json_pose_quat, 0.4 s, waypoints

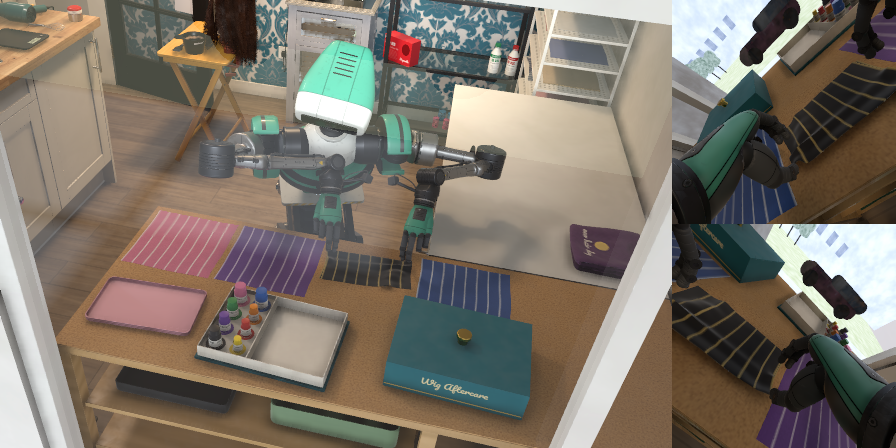R 443 -36 857, 13 -4 -99, 97 -19 13, 40, tips 15 19 125, 24 75 125, 6 74 125, -10 40 66, -22 39 60. L 503 173 856, 12 -4 -99, -89 45 -13, 40, tips 15 -19 124, 24 -75 125, 6 -75 125, -10 -40 66, -22 -39 60. Base. Camera 1880 -330 1993, -79 17 -59, 16 99 7
{"right": {"position": [0.443, -0.036, 0.857], "rotation": [0.054, 0.769, 0.636, 0.037], "gripper": 0.040, "thumb": [0.015, 0.019, 0.125], "index": [0.024, 0.075, 0.125], "middle": [0.006, 0.074, 0.125], "ring": [-0.010, 0.040, 0.066], "little": [-0.022, 0.039, 0.060]}, "left": {"position": [0.503, 0.173, 0.856], "rotation": [0.042, -0.523, 0.850, -0.049], "gripper": 0.040, "thumb": [0.015, -0.019, 0.124], "index": [0.024, -0.075, 0.125], "middle": [0.006, -0.075, 0.125], "ring": [-0.010, -0.040, 0.066], "little": [-0.022, -0.039, 0.060]}, "base": [0.000, 0.000, 0.000]}

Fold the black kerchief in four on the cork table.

{"right": {"position": [0.452, -0.040, 0.870], "rotation": [0.032, 0.770, 0.636, 0.022], "thumb": [0.015, 0.019, 0.124], "little": [-0.021, 0.039, 0.060]}, "left": {"position": [0.510, 0.171, 0.869], "rotation": [0.024, -0.524, 0.851, -0.030], "little": [-0.021, -0.039, 0.060]}}
